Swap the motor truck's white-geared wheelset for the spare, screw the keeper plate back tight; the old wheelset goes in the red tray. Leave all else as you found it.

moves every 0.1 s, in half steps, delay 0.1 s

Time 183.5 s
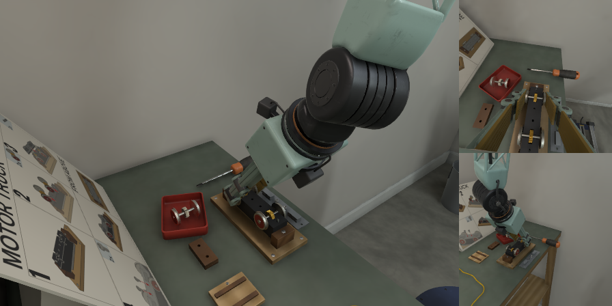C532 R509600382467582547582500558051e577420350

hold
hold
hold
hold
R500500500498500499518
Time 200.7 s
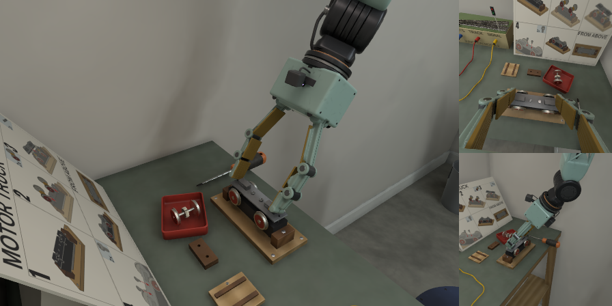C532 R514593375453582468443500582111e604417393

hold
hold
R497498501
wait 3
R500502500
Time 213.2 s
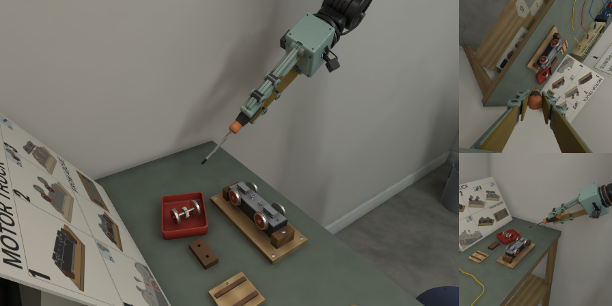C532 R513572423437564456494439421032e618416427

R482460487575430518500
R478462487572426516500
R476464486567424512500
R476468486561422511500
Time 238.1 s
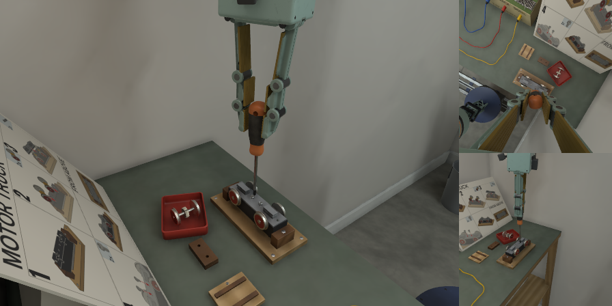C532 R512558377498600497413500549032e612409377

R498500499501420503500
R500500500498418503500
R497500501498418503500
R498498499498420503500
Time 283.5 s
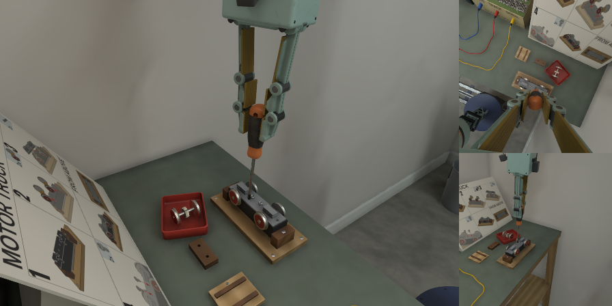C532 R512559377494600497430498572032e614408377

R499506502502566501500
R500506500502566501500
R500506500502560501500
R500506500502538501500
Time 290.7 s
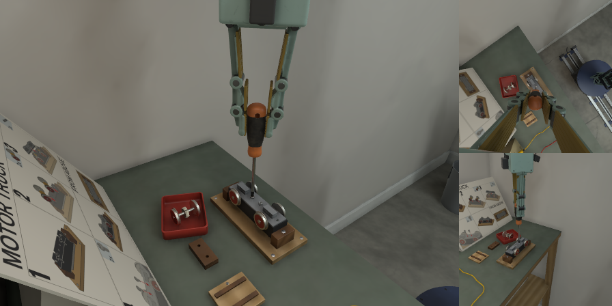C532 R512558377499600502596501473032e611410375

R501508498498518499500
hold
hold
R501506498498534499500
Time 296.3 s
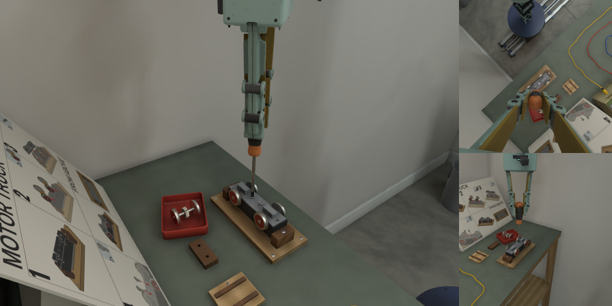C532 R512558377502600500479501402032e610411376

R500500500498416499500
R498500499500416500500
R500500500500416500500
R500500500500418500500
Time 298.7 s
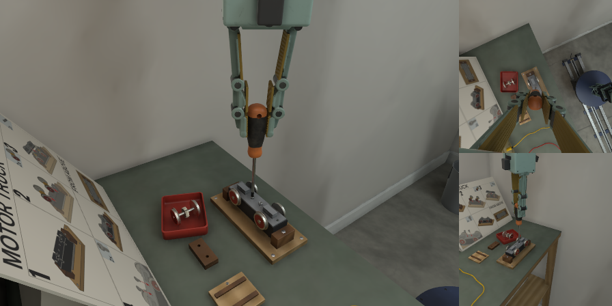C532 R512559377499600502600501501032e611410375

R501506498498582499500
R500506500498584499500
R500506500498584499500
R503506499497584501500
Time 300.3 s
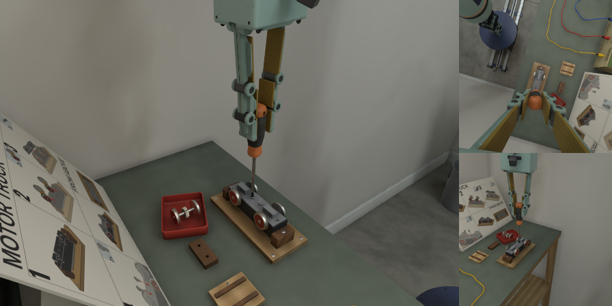C532 R512559377501600501422501437032e610411376

R497506501497582501500
R500506500499584502500
R500506500499584502500
R500506500499584502500
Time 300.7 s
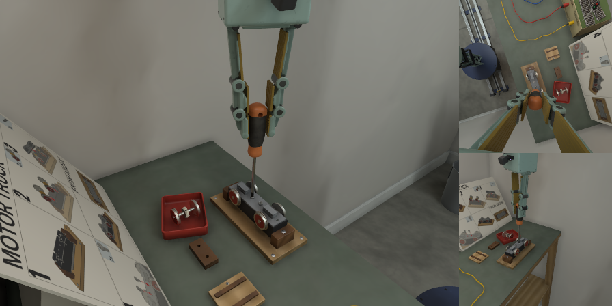C532 R512559377501600500400501493032e610411377

R500506500499582502500
R500506500499582502500
R500506500499584502500
R499506502500584500500
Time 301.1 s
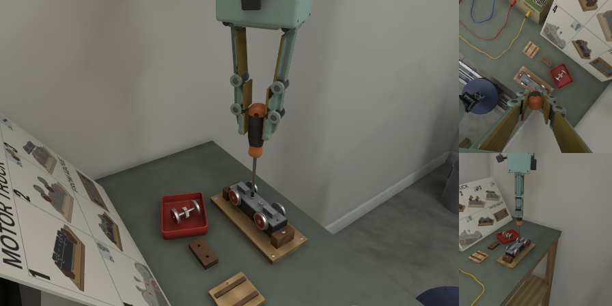C532 R512559377499600499414500551032e611410377

R499506502500584500500
R500506500500584500500
R500506500500582500500
R500506500500558500500
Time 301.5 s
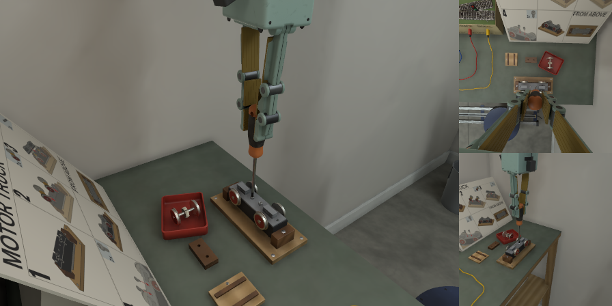C532 R512559377498600500459500591032e612410376

R502506501500526500500
hold
hold
R500500500
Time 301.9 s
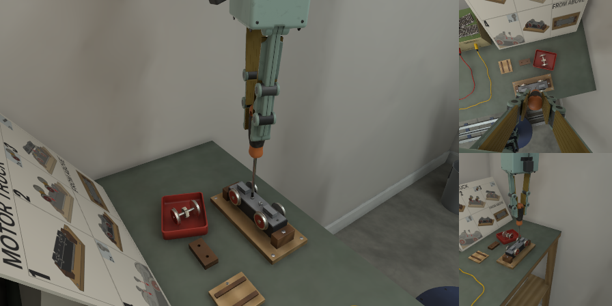C532 R512559377498600500476500597032e612409376

R500496500500496500500
R500496500500468500500
R500496500500436500500
R500498500500422500500
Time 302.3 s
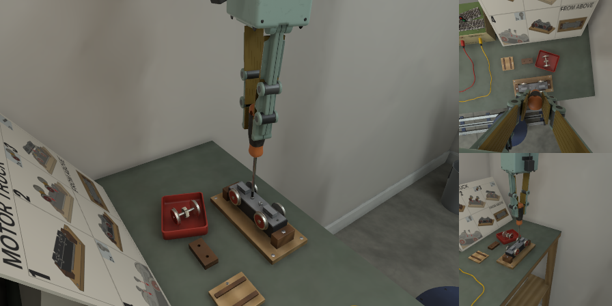C532 R512558377498600500461499592032e612409376

R500500500500420500500
R499500502500420500500
R499500502500420500500
R500500500498420499500
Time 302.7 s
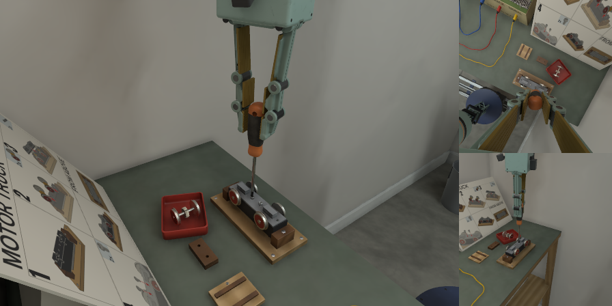C532 R512558377499600499415500553032e612409377

R500500500500418500500
R500500500500418500500
R501500498500420500500
R500500500499420502500
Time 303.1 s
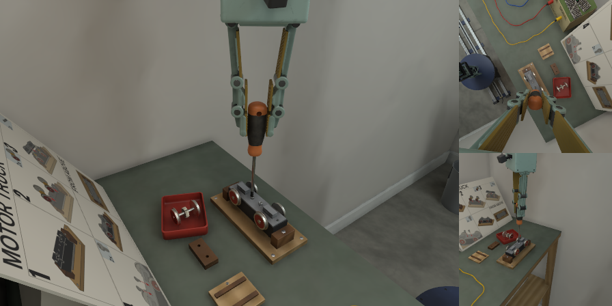C532 R512558377500600499400500495032e611410377

R500500500497420501500
R500500500498420499500
R500502500500418500500
R501502498500416500500
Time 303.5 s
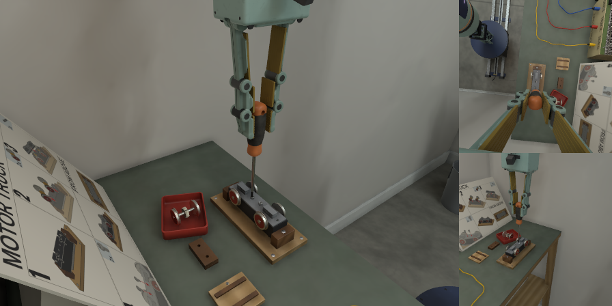C532 R512558377501600498421500439032e611410377

R500502500500416500500
R500502500500416500500
R500502500498416499500
R500502500498418499500
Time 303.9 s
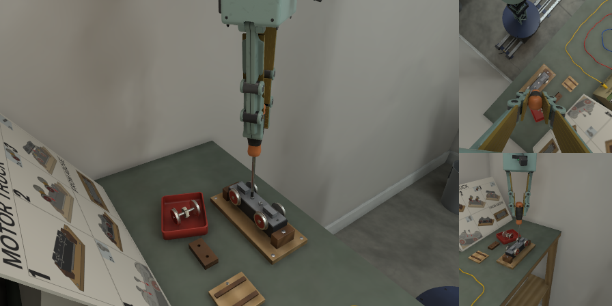C532 R512558377501600500472500404032e610410376

R500502500500416500500
R500502500500416500500
R500502500500416500500
R498502499501416498500
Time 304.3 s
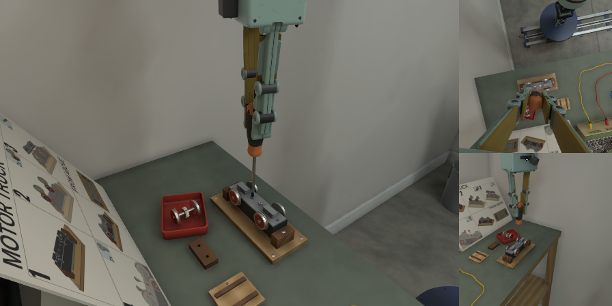C532 R512558377501600501541500409032e610411376

R501502498500416500500
R500502500500416500500
R500502500501416498500
R500502500501418498500
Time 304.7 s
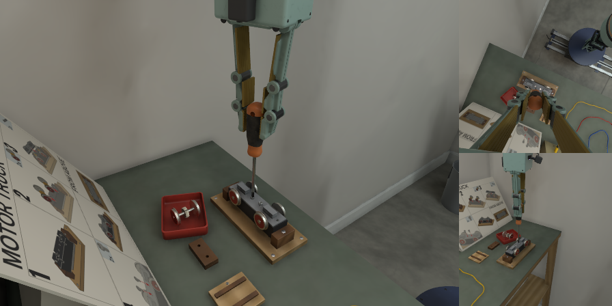C532 R512558377500600502587500451032e611410376

R501502498501418498500
R502502501500420500500
R500500500501420498500
R500500500501420498500
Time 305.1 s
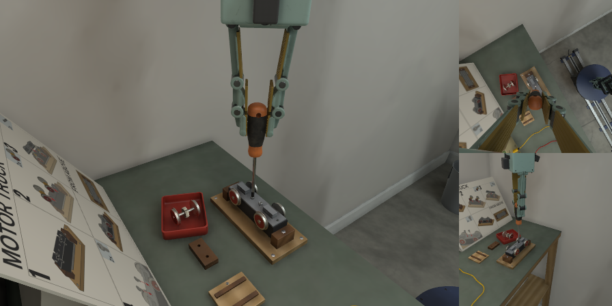C532 R512558377499600502600501502032e611410375

R500502500501426498500
R500506500498456499500
R500508500498494499500
R501508498499536497500
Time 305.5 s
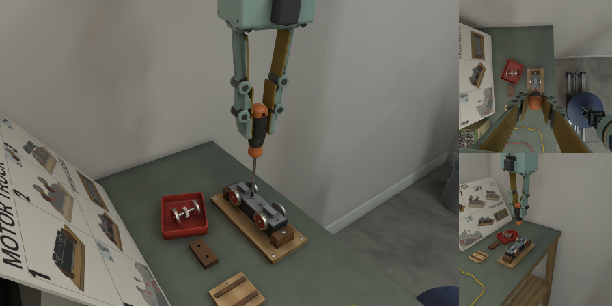C532 R512559377498600502591501542032e612409375

R501508498499566497500
R503506499498560499500
R502506501498530499500
hold
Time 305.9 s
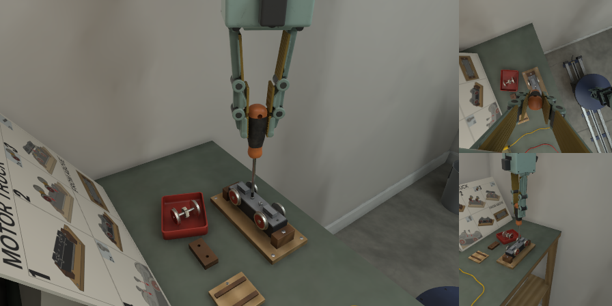C532 R512559377499600503600501507032e611410375

hold
R501506498499536497500
R501506498498570499500
R501506498498580499500
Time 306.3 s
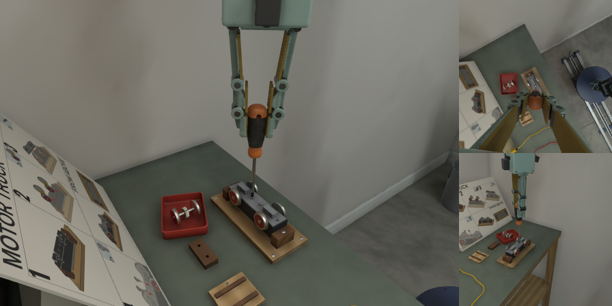C532 R512559377499600503599501490032e611410375

R500506500497574498500
R500506500497570498500
R501506498497568498500
R504506498498566499500
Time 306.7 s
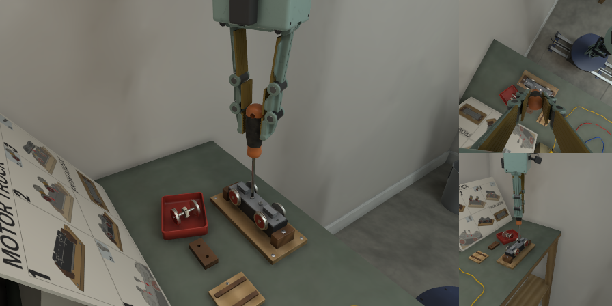C532 R511559377501600502580501440032e610411375

R501506498498566499500
R501506498497568498500
R501506498496568499500
R501506498497566501500
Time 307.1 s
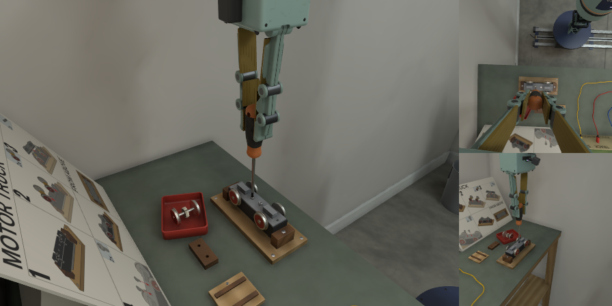C532 R512559377501600502543501410032e610411375

R501506498498566499500
R499506497496566499500
R501506498496566499500
R501506498496568499500
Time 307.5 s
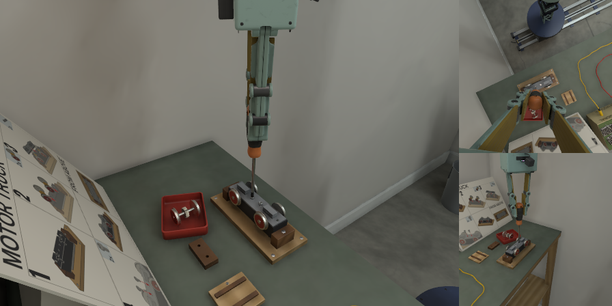C532 R512559377501600501491501400032e610411376

R498506499496568499500
R500506500496568502500
R500506500497568501500
R498506499497562501500
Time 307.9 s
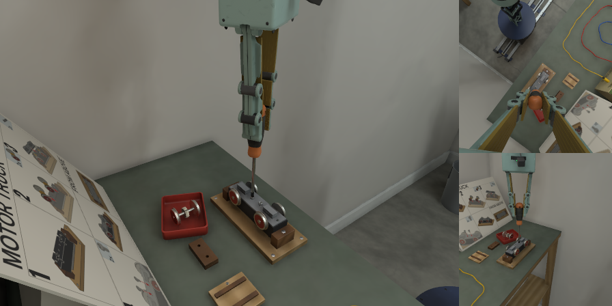C532 R512559377502600500446501416032e610411376

R498506499497546501500
R500506500497532501500
R500506500497526501500
R500506500497526501500
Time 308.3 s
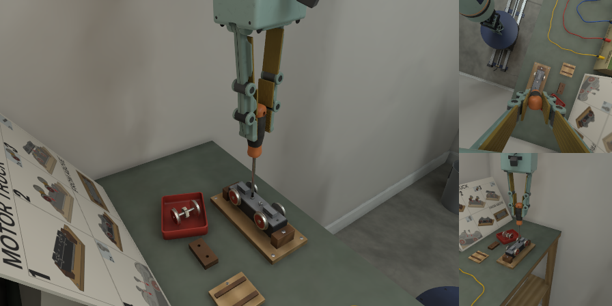C532 R512559377502600500428501430032e610411376

R498506499497528501500
R498506499497528501500
R498506499497526501500
R500506500497526501500
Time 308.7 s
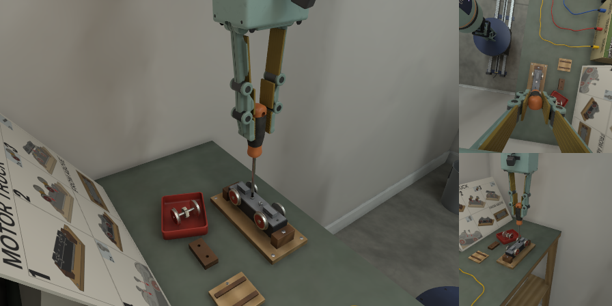C532 R512559377502600499418501443032e610411377

R500506500499526502500
R500506500499528502500
R500506500497528501500
R500506500497526501500
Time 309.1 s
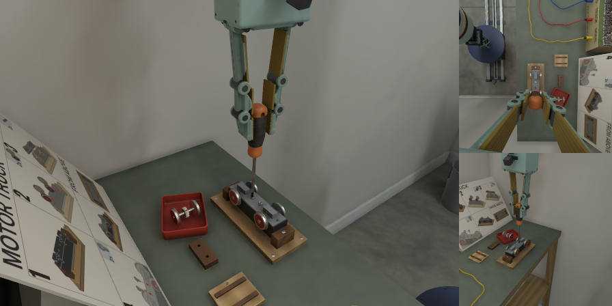C532 R512559377501600499410501457032e610411377

R500500500500498500500
hold
hold
hold
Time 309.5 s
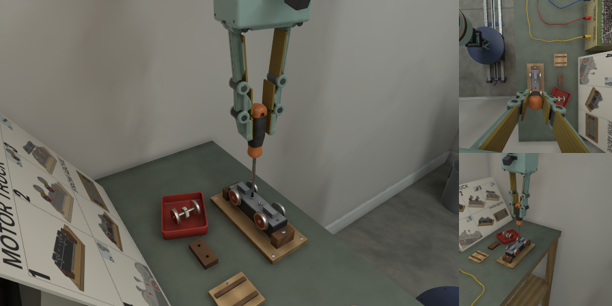C532 R512559377501600499410501457032e610411377

hold
R500502500
R500504500500502500500
R500506500500512500500
R500506500500522500500
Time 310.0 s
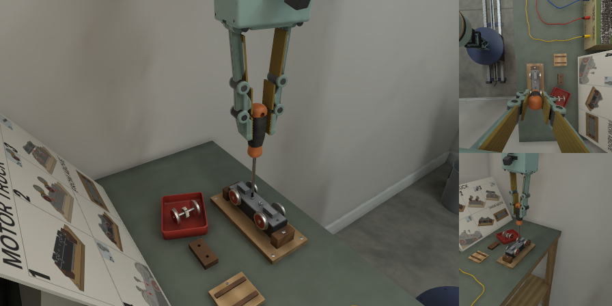C532 R512559377501600499409501459032e610411377

R500506500500526500500
R500506500500528500500
R500506500500522500500
hold
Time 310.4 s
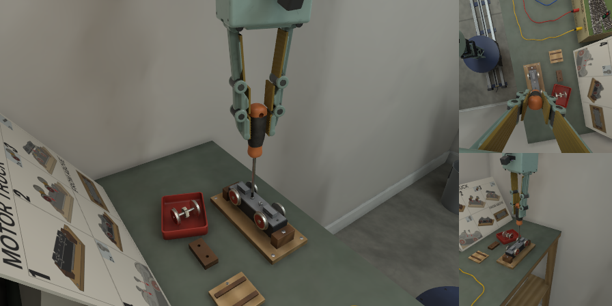C532 R512559377501600499403501474032e610411377

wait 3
R500498500500502500500
R500490500499494502500
R503486499501464503500
R504488498503432502500
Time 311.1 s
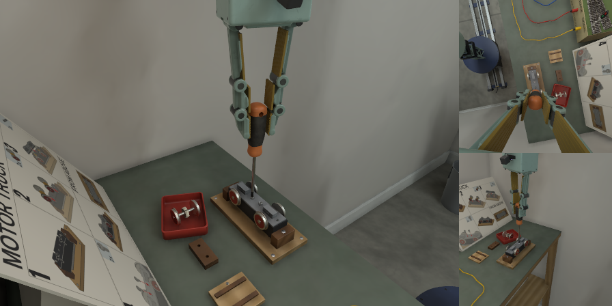C532 R512558377500600499405500470032e611410377

R502492497503418499500
R502494497501418498500
R504494498500418500500
R505496496500418500500
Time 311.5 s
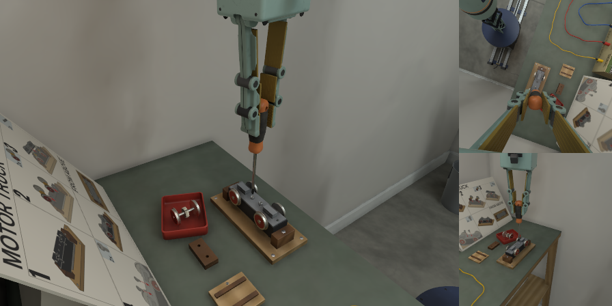C532 R513556376500600500438500421032e612409376

R506496495500418500500
R506498495500420500500
R506500495500420500500
R505500493500418500500
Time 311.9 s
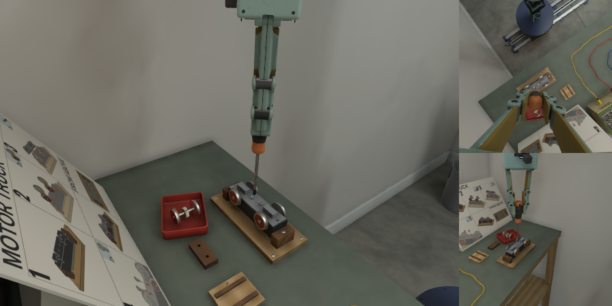C532 R514556375500600500494500400032e614408375

R505500493501418498500
R505498493501418498500
R505500493500418500500
R505500493500418500500
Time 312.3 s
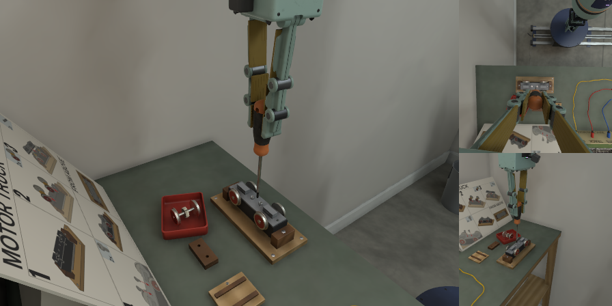C532 R515556374500600501553500415032e614408375

R503500495500418500500
R503498495500418500500
R503498495498418499500
R502500497500418500500
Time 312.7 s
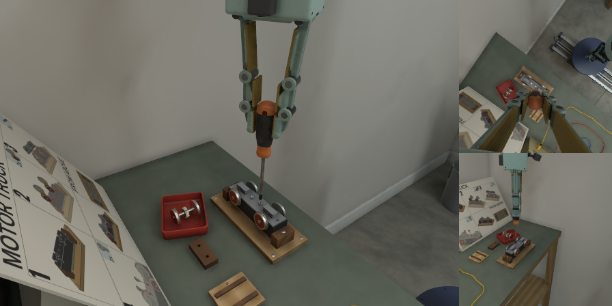C532 R516556373500600500592500462032e615407374

R498502499500418500500
R498500499500420500500
R497500501500420500500
R498500499500418500500
